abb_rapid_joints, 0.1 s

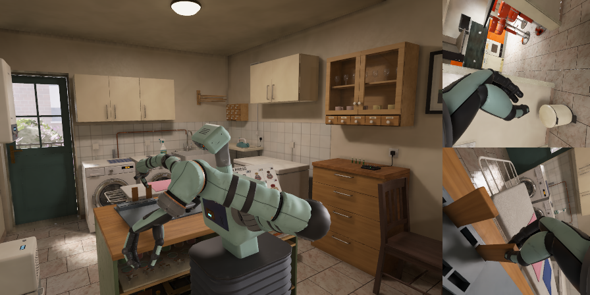R joints 51 110 -105 40 130 -54 44, 121 -903 983, -36 -2 -93, 4 -100 0, 8, tips 12 29 105, 17 49 106, 4 50 106. L joints 81 100 -43 106 119 -85 18, 502 378 1170, 20 30 -93, -84 54 -1, 15, tips 13 -26 105, 17 -54 105, 4 -53 105. Torso joints 217. Base. Camera 640 903 1474, -53 -84 -12, -85 53 -1
T_ROB_R: MoveAbsJ [50.7,110.3,-104.7,39.9,129.6,-53.7,43.5], vmax, fine, tool0;
T_ROB_R: g_MoveTo 7.5;
T_ROB_R: Set_thumb [12.4,29.1,104.7];
T_ROB_R: Set_index [17.5,48.7,105.9];
T_ROB_R: Set_middle [3.8,49.8,105.6];
T_ROB_L: MoveAbsJ [80.9,99.7,-43.1,106.3,118.9,-85.0,18.4], vmax, fine, tool0;
T_ROB_L: g_MoveTo 15.0;
T_ROB_L: Set_thumb [13.0,-25.7,104.6];
T_ROB_L: Set_index [17.4,-53.6,105.3];
T_ROB_L: Set_middle [3.6,-53.0,104.8];
Set_torso [217.4];
Set_base [0.0,0.0,0.0];

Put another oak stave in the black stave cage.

T_ROB_R: MoveAbsJ [51.6,111.1,-103.4,39.5,128.9,-55.6,43.3], vmax, fine, tool0;
T_ROB_R: g_MoveTo 0.0;
T_ROB_R: Set_thumb [14.3,42.7,100.1];
T_ROB_R: Set_index [16.9,39.7,102.9];
T_ROB_R: Set_middle [3.5,45.4,103.5];
T_ROB_L: MoveAbsJ [80.9,99.7,-43.1,106.3,118.9,-85.0,18.3], vmax, fine, tool0;
T_ROB_L: g_MoveTo 14.9;
T_ROB_L: Set_thumb [13.1,-25.0,103.8];
T_ROB_L: Set_middle [3.6,-52.8,104.8];
Set_base [0.1,0.0,0.0];
